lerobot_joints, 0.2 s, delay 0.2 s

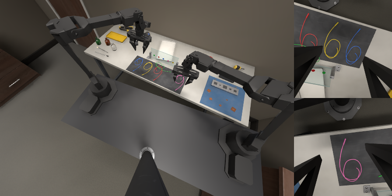R joints 61 29 73 2 80 60, 287 -42 127, -5 -1 -100, -2 100 -1, 66. L joints 31 0 98 -1 83 26, 363 289 216, 0 2 -100, 10 99 2, 61. Camera -151 23 682, 39 16 -91, 38 -92 0
{"right_j1.pos": 61.3, "right_j2.pos": 28.8, "right_j3.pos": 73.0, "right_j4.pos": 2.1, "right_j5.pos": 79.9, "right_j6.pos": 59.6, "right_grip.pos": 100, "left_j1.pos": 31.4, "left_j2.pos": -0.3, "left_j3.pos": 97.8, "left_j4.pos": -0.8, "left_j5.pos": 83.2, "left_j6.pos": 25.7, "left_grip.pos": 92}

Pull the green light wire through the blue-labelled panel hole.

{"right_j1.pos": 60.4, "right_j2.pos": 27.0, "right_j3.pos": 77.9, "right_j4.pos": 2.1, "right_j5.pos": 78.0, "right_j6.pos": 58.5, "right_grip.pos": 100, "left_j1.pos": 34.0, "left_j2.pos": 5.2, "left_j3.pos": 94.5, "left_j4.pos": -0.5, "left_j5.pos": 81.6, "left_j6.pos": -3.4, "left_grip.pos": 82}
